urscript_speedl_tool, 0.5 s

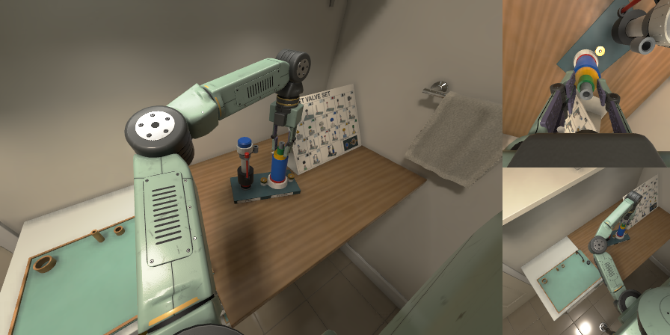R 101 361 533, -1 100 0, -85 -1 53, 36. Base. Camera 1342, 0 64 76, 100 0 0

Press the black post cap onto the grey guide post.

speedl(in_tool([0.002, -0.001, -0.015, 0.00, 0.00, 0.00]), a=5)
rq_move(154)
set_base([0.000, 0.000, 0.000])
